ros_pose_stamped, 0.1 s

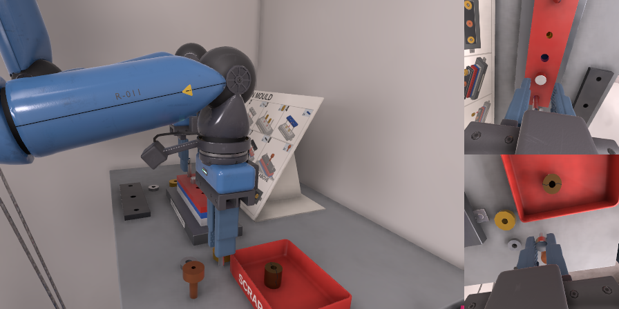R 406 -202 934, 0 0 -100, 0 -100 0, 16. L 444 73 966, 0 0 -100, -100 0 0, 32. Base. Camera 269 -539 1159, 39 88 -26, 92 -40 3
right_pose: {position: {x: 0.4055, y: -0.2025, z: 0.9344}, orientation: {x: -1.000, y: 0.000, z: -0.001, w: 0.002}}
right_gripper: {position: 0.0164}
left_pose: {position: {x: 0.4439, y: 0.0732, z: 0.9663}, orientation: {x: -0.708, y: 0.706, z: -0.001, w: 0.002}}
left_gripper: {position: 0.0324}
base: {forward: 0.0000, left: 0.0000, turn_left: 0.000}

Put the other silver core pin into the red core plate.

right_pose: {position: {x: 0.4082, y: -0.1867, z: 0.9771}, orientation: {x: -1.000, y: -0.022, z: 0.000, w: 0.002}}
right_gripper: {position: 0.0069}
left_pose: {position: {x: 0.4276, y: 0.0839, z: 0.9860}, orientation: {x: -0.708, y: 0.706, z: 0.000, w: 0.002}}
left_gripper: {position: 0.0404}
base: {forward: -0.0001, left: -0.0001, turn_left: 0.000}
